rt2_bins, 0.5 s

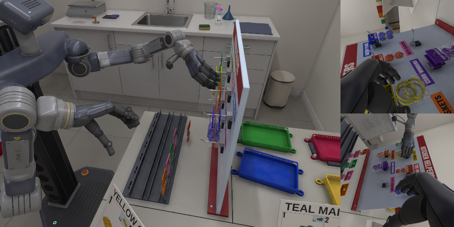R 497 -319 383, 60 0 -80, 30 93 23, 75, tips 15 2 126, 21 91 125, 4 94 125, -13 94 122, -28 95 107. L 723 76 353, 87 0 -50, 0 100 1, 55, tips 15 -10 125, 21 -80 126, 4 -80 125, -12 -74 122, -27 -78 109. Base. Camera 705 -726 788, -15 78 -60, 98 18 0

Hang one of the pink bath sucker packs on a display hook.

0 128 128 128 128 128 128 92 128 134 129 128 122 128 128 123 128 128 124 128 128 122 129 128 128 128 128 128 128 87 128 129 128 128 124 128 128 125 128 128 119 128 128 123 128 128 128 128
